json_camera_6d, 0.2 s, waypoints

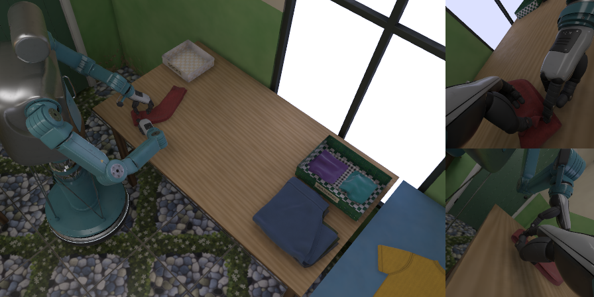R -376 -82 1930, -21 22 95, -40 -91 13, 0, tips 33 78 94, 29 110 122, 6 40 64. L -389 -179 1935, -13 59 79, -95 15 -26, 32, tips 15 -23 124, 21 -70 125, 4 -70 125. Base. Camera 1538, 3 -58 -82
{"right": {"position": [-0.376, -0.082, 1.930], "rotation": [-0.892, 0.357, -0.278, -0.402, -0.907, 0.127], "gripper": 0.000, "thumb": [0.033, 0.078, 0.094], "index": [0.029, 0.110, 0.122], "middle": [0.006, 0.040, 0.064]}, "left": {"position": [-0.389, -0.179, 1.935], "rotation": [0.270, 0.791, -0.550, -0.955, 0.145, -0.259], "gripper": 0.032, "thumb": [0.015, -0.023, 0.124], "index": [0.021, -0.070, 0.125], "middle": [0.004, -0.070, 0.125]}, "base": [0.000, 0.000, 0.000]}

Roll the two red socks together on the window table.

{"right": {"position": [-0.376, -0.083, 1.930], "rotation": [-0.892, 0.357, -0.278, -0.402, -0.907, 0.127], "gripper": 0.000, "thumb": [0.033, 0.078, 0.094], "index": [0.029, 0.110, 0.122], "middle": [0.006, 0.040, 0.063]}, "left": {"position": [-0.393, -0.180, 1.931], "rotation": [0.270, 0.789, -0.551, -0.962, 0.204, -0.179], "gripper": 0.038, "thumb": [0.015, -0.020, 0.124], "index": [0.021, -0.074, 0.125], "middle": [0.004, -0.074, 0.125]}, "base": [0.000, 0.000, 0.000]}
